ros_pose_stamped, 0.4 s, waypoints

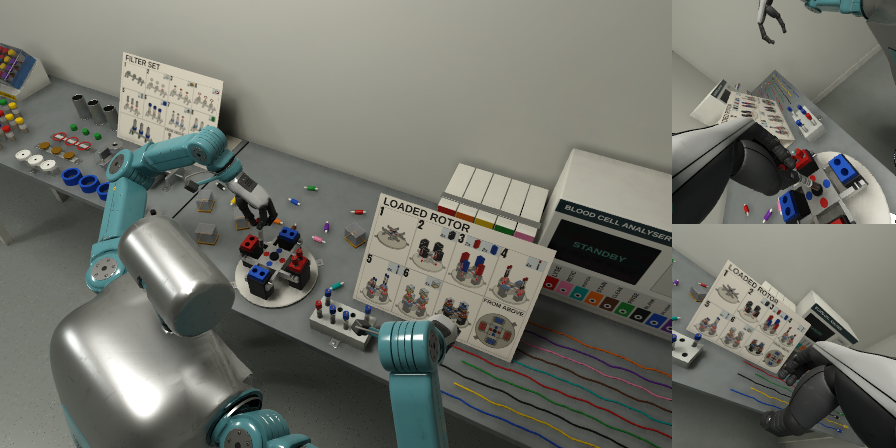R 399 -371 311, 0 0 -100, 100 0 0, 51, tips 15 14 124, 21 79 125, 4 80 125. L 433 157 227, 0 -1 -100, -39 92 -1, 4, tips 16 -37 124, 21 -54 124, 4 -60 126. Base. Camera 2 -539 1092, 48 48 -74, 70 -71 0
right_pose: {position: {x: 0.3990, y: -0.3708, z: 0.3112}, orientation: {x: 0.708, y: 0.707, z: 0.000, w: 0.001}}
right_gripper: {position: 0.0507}
right_thumb: {thumb_x: 0.0150, thumb_y: 0.0140, thumb_z: 0.1243}
right_index: {index_x: 0.0213, index_y: 0.0793, index_z: 0.1250}
right_middle: {middle_x: 0.0037, middle_y: 0.0801, middle_z: 0.1252}
left_pose: {position: {x: 0.4328, y: 0.1569, z: 0.2275}, orientation: {x: -0.198, y: 0.980, z: -0.006, w: 0.001}}
left_gripper: {position: 0.0043}
left_thumb: {thumb_x: 0.0155, thumb_y: -0.0372, thumb_z: 0.1242}
left_index: {index_x: 0.0211, index_y: -0.0535, index_z: 0.1245}
left_middle: {middle_x: 0.0037, middle_y: -0.0596, middle_z: 0.1257}
base: {forward: 0.0000, left: 0.0000, turn_left: 0.000}

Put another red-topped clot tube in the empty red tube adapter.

right_pose: {position: {x: 0.3991, y: -0.3710, z: 0.3111}, orientation: {x: 0.708, y: 0.707, z: 0.000, w: 0.001}}
right_gripper: {position: 0.0506}
right_thumb: {thumb_x: 0.0151, thumb_y: 0.0139, thumb_z: 0.1243}
right_index: {index_x: 0.0216, index_y: 0.0796, index_z: 0.1250}
right_middle: {middle_x: 0.0038, middle_y: 0.0806, middle_z: 0.1252}
left_pose: {position: {x: 0.4272, y: 0.2173, z: 0.2075}, orientation: {x: -0.159, y: 0.987, z: -0.004, w: -0.002}}
left_gripper: {position: 0.0000}
left_thumb: {thumb_x: 0.0149, thumb_y: -0.0506, thumb_z: 0.1197}
left_index: {index_x: 0.0205, index_y: -0.0487, index_z: 0.1225}
left_middle: {middle_x: 0.0045, middle_y: -0.0506, middle_z: 0.1219}
base: {forward: 0.0001, left: 0.0001, turn_left: 0.000}
